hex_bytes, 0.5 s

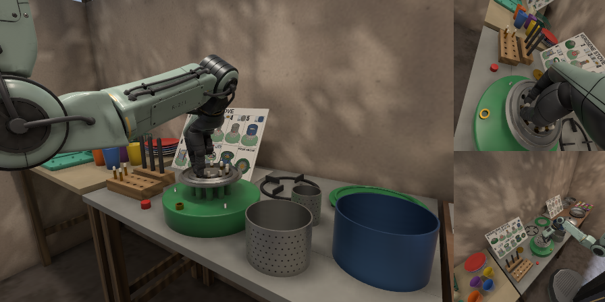R -83 213 647, 0 100 0, -38 0 92, 1, tips 21 41 148, 22 69 150, 8 54 76, -13 52 68. Base. Camera 357, -1 25 97, 100 3 0

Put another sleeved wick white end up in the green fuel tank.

8B291B5988027FD831D3B7F575F8017E78B08008017F28768007D9879800800800
